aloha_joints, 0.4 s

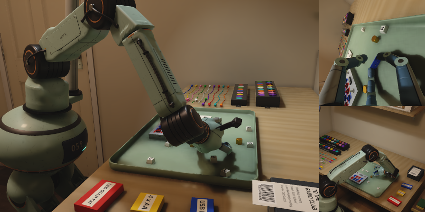R joints 22 53 83 70 74 36, 561 -5 30, 23 86 -47, -12 -45 -88, 32, tips 0 -21 145, 22 9 146, -25 12 146. Torso joints 258. Base. Camera 644 -768 352, -32 91 -27, 95 32 -4
[0.382, 0.930, 1.455, 1.226, 1.288, 0.627, 0.23, 0.000, -0.021, 0.145, 0.022, 0.009, 0.146, -0.025, 0.012, 0.146, 0.258, 0.000, 0.000, 0.000]

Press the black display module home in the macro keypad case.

[0.387, 0.937, 1.450, 1.223, 1.291, 0.625, 0.20, 0.000, -0.025, 0.145, 0.020, 0.011, 0.145, -0.022, 0.013, 0.145, 0.258, 0.000, 0.000, 0.000]
